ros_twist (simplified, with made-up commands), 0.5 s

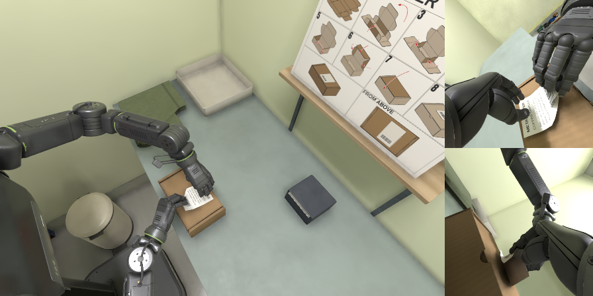R 413 4 911, 78 22 -59, 38 58 72, 0, tips 13 40 103, 20 38 104, 3 40 105, -11 42 101, -24 40 92. L 480 -5 916, 0 -2 -100, -10 99 -2, 17, tips 13 -25 104, 18 -54 105, 3 -54 105, -11 -55 103, -23 -56 92. Base. Camera 376 -316 1650, 30 46 -84, 82 -57 -2

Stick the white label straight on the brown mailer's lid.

right_twist: {linear: {x: 0.000, y: 0.001, z: 0.000}, angular: {x: 0.00, y: 0.00, z: 0.00}}
right_gripper: {position: 0.000}
right_thumb: {thumb_x: 0.000, thumb_y: 0.000, thumb_z: 0.000}
right_index: {index_x: 0.000, index_y: 0.002, index_z: 0.003}
right_middle: {middle_x: 0.000, middle_y: 0.000, middle_z: 0.000}
right_ring: {ring_x: 0.000, ring_y: 0.000, ring_z: 0.000}
right_little: {little_x: 0.000, little_y: 0.000, little_z: 0.000}
left_twist: {linear: {x: -0.001, y: 0.001, z: 0.001}, angular: {x: 0.00, y: 0.00, z: 0.00}}
left_gripper: {position: 0.017}
left_thumb: {thumb_x: 0.000, thumb_y: 0.000, thumb_z: 0.000}
left_index: {index_x: 0.000, index_y: 0.000, index_z: 0.000}
left_middle: {middle_x: 0.000, middle_y: 0.000, middle_z: 0.000}
left_ring: {ring_x: 0.000, ring_y: 0.000, ring_z: 0.000}
left_little: {little_x: 0.000, little_y: 0.000, little_z: 0.000}
cmd_vel: {linear: {x: 0.000, y: 0.000}, angular: {z: 0.000}}
